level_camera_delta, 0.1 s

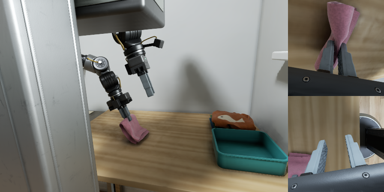R 16 117 539, 32 94 -10, -13 -6 -99, 34. L -92 295 756, 38 92 -10, 88 -40 -25, 9. Base. Camera 388, -1 24 97, 100 5 0

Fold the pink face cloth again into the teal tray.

R500500500 L503472507500492500498 B500500500
